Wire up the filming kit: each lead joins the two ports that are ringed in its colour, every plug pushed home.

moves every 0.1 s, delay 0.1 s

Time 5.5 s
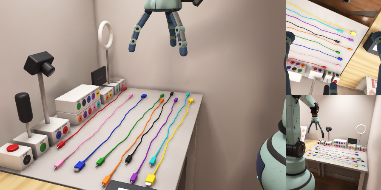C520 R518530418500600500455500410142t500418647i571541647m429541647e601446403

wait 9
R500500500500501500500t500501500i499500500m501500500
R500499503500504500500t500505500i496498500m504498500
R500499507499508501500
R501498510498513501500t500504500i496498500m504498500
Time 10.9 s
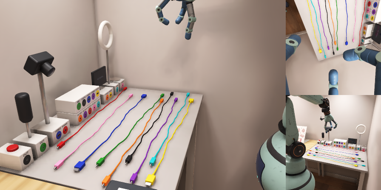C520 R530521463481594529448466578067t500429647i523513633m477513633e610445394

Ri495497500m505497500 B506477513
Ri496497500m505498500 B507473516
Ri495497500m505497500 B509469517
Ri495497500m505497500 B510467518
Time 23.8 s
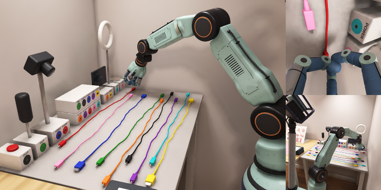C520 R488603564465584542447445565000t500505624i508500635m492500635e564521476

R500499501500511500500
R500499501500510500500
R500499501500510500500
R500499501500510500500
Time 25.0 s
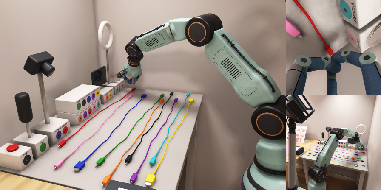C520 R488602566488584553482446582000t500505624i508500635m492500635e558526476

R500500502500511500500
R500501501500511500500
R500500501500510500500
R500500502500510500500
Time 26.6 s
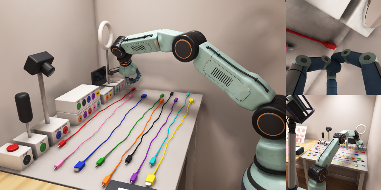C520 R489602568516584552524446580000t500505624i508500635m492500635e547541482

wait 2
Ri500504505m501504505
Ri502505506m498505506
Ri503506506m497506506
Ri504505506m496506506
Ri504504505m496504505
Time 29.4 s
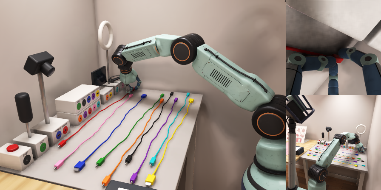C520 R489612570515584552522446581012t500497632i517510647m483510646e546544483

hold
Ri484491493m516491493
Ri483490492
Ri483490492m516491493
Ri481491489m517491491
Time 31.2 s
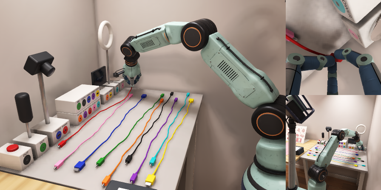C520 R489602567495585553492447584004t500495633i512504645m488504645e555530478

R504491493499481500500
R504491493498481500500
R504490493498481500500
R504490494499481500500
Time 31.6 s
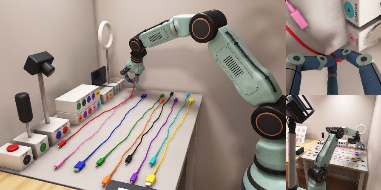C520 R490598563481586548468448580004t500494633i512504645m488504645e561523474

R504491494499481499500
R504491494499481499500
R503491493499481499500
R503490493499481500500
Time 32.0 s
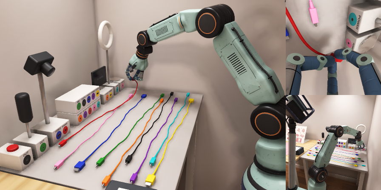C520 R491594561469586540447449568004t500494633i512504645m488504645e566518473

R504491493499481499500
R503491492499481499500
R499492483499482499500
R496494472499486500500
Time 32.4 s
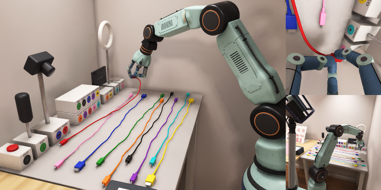C520 R492589557460587529430451551004t500494633i512504645m488504645e570516472

R491496459500490500500
R488498451500494500500
R486499447499495499500
R485501448499495499500
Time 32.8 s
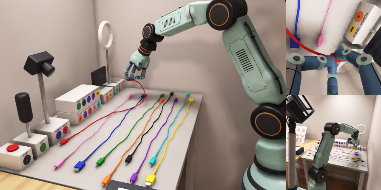C520 R488588538456587523423451541004t500494633i512504645m488504645e573511464

R484505449500496500500
R483509450500496500500
R481513452499495500500
R480516453499495500500
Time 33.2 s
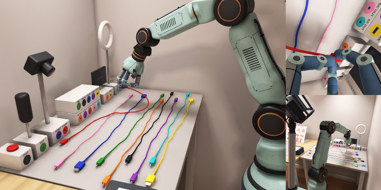C520 R481591516456587521421451536004t500494633i512504645m488504645e576507455

R479518453499496500500
R478518454499496500500
R472517462500495500500
R466516470500495500500
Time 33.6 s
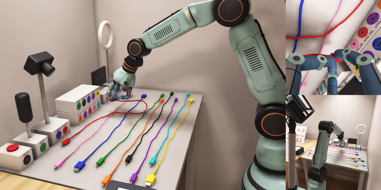C520 R472598496455588517418452531004t500494633i512504645m488504645e573508452

R468512482499497500500
R477508493499498500500
R488503499
hold
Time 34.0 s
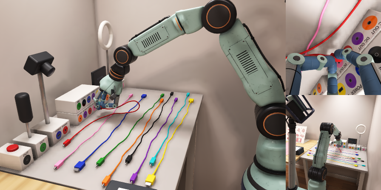C520 R460603489455588515417452528004t500495633i512504645m488504645e564513453

R500500500
hold
R500501500
R499503499500500499500
R497506497499500497500
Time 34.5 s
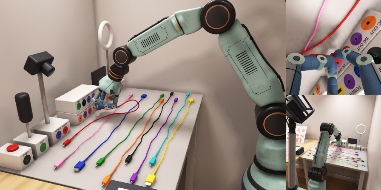C520 R459603489454588515417452528004t500495633i512504645m488504645e563513454

R496507497499500497500
R495506497499500497500
R496505498
R496503500499500499500
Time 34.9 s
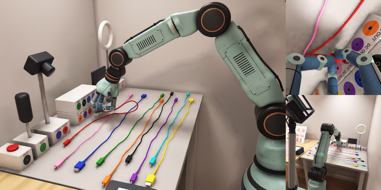C520 R458606488459590513414456528004t500494633i512504645m488504645e560516454

R496501501
R495500502
R495500502
R495499502
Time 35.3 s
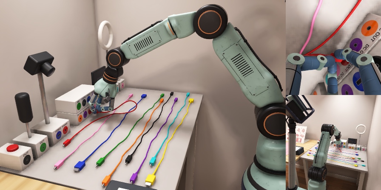C520 R456607488459590513414457528004t500494633i512504645m488504645e558517455

R495499501
R494499501
hold
hold
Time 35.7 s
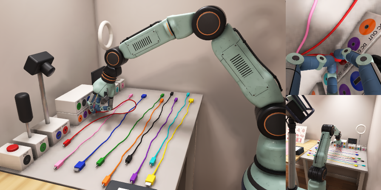C520 R455606488459590513414457529005t500493633i512502645m488503645e557518455

Ri482495490
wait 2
R495500502
R493500503
R492500503
R491500503
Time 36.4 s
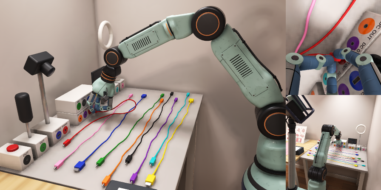C520 R454606489460591513414458529005t500492633i512502645m488502645e557519455

hold
hold
hold
hold
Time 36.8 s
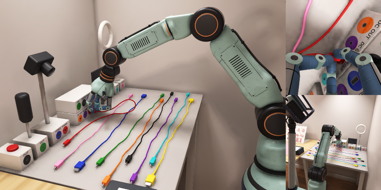C520 R453606489460591512414458529005t500492633i512501645m488502645e556519456

hold
R494499502
R492499502
hold
hold
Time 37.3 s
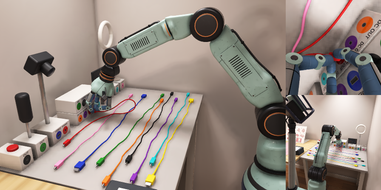C520 R453606489460591512414458529006t500491634i512501645m488501645e555520456

R496500502
R499500501
R501501500
R503501499
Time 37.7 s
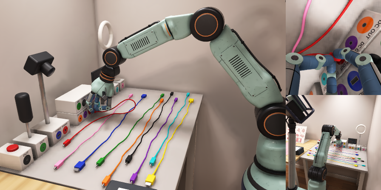C520 R453606489459591513414458529005t500492633i512501645m488502645e556519456

hold
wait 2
Rt500499500i508505500m492505500
Rt500499500i510505499m490505499
Ri510505498m490505498
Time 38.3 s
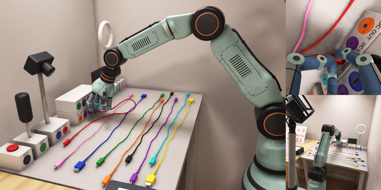C520 R454606489459590513414457528005t500494633i513504646m487504645e557518455

R501500500t500500501i506503500m494503500
Rt500501500i498501501m502501501
Ri495500502m505499502
hold
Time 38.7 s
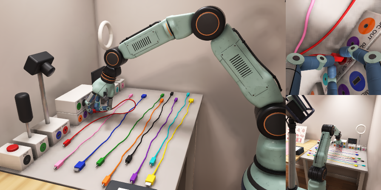C520 R454606489459590513414457528018t500494634i521508645m479509644e557518455

Ri496500501m504499501
Rm502500501
hold
hold
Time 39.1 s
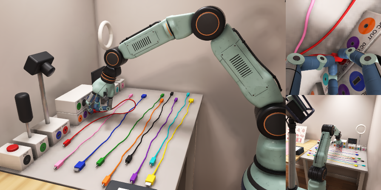C520 R454606489459590513414457528011t500494633i515508646m484508646e557518455

R505493498
R510486496
R512483496
R511485497
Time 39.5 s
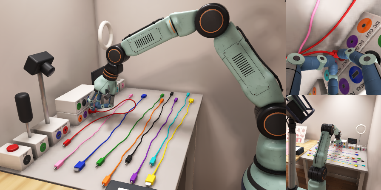C520 R457603488459590513414457528011t500494633i515508646m484508647e559516454

R507491498
hold
hold
hold
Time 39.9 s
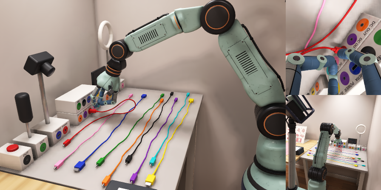C520 R459599487459590513414457528011t500494633i515508646m484508647e563514453

R501499494500496500500t500475504i488494486m512494486
R502498487500492500500t500470504
R503497480500489501500t500476501
R503497475500486501500
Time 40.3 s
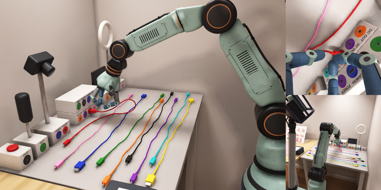C520 R460599483458590510412457522013t500470637i506503635m493503636e564513453

R504497472500484501500
R503497471500483501500t500501497
R502497472500484502500t500504496
R501497471500484502500t500505497
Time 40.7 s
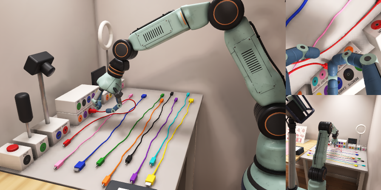C520 R461597471455589500411455500016t500466635i506503634m493502634e568510450

R498499471500483501500t500504499
R494499473499483501500
R492500473499483501500
R491500473499484501500
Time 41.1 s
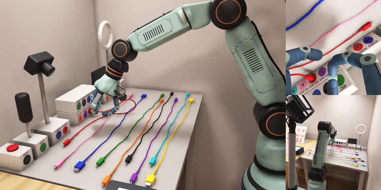C520 R460597458454588488414453479013t500471633i506503634m493502634e568510449

R491500472499484501500t500497501
R491500473499484501500t500502499i490495492m511496492
R491501473499484501500t500501499i497499498m503500498
R490501473499484502500
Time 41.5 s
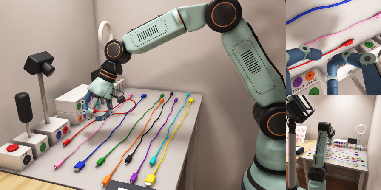C520 R456597446457587477423452459012t500471633i506502634m494501634e564512448

R490501473499484502500
R490501473499483501500
R490501473499483501500
R490502473499484501500
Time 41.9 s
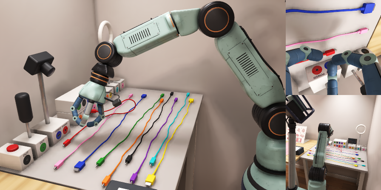C520 R452597434463586466436450442012t500472632i506502634m493502634e559515447

R491502472498484501500t500499501i493497495m508498495
R491503473498484501500t500509497i482491484m518492484
R490505473499484501500t500518491i474486471m526487471
R490506474499484501500t500519488i472487466m528488466
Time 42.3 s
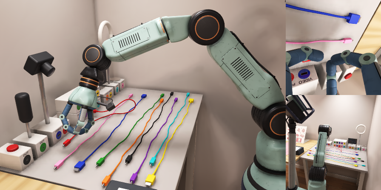C520 R448598421471585457452448429007t500476631i505499632m494497632e551521445

R490506474498484501500t500501504i500506502m501507502
R491506474498485501500t500503504i501508503m500509503
R493506480499488500500t500503504
R496504487499492500500t500505501i500502500
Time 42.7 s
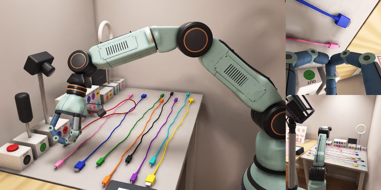C520 R444601410481584450470446421004t500484632i506501633m493499633e543529443

R498502494499496500500t500505500
Rt500505500i499500499
Rt500505500i499500499
Rt500505500
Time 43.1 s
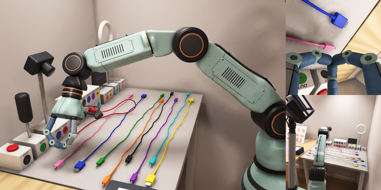C520 R444602408484584448474446420001t500489633i507503633m493502633e539533442

Ri496498503m503499503
Ri502502506m497502506
Rt500503499i503502506m497502506
Ri506503506m495503506
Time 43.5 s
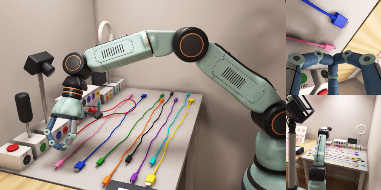C520 R444602408484584448474446420001t500492634i508504638m492504638e539533442

Ri506503506m495503506
Ri505503506m495503506
Rm497503504
hold
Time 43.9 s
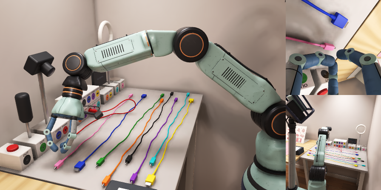C520 R444602408484584448474446420010t500494632i514508646m486507645e539533442

hold
hold
hold
hold
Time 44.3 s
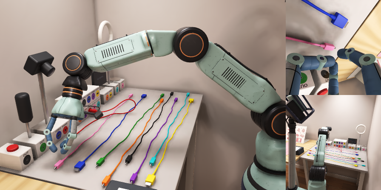C520 R444602408484584448474446420011t500494632i515508647m485509647e539533442

R499506500
R498514500
R498521500
R498522499
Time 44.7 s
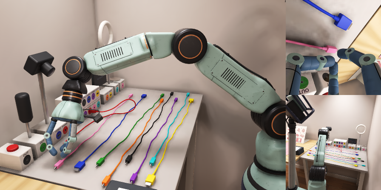C520 R443606408484584448474446420011t500494632i515508647m485509647e539534442

R499517498
R499510497
hold
hold
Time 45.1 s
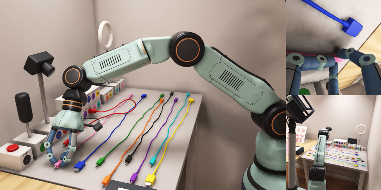C520 R443612407484584448474446420010t500495632i515508647m485509647e537536441

hold
Ri483491492m517490492
hold
Ri482490490m517490490
Ri479490487m520490487
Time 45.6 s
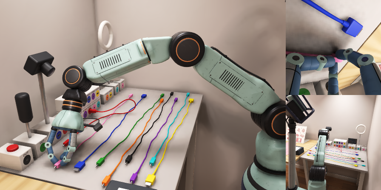C520 R443612407484584448474446420006t500494632i512506646m488506646e537536441

Ri480491487
hold
Ri480492487
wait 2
R500497501500503500500
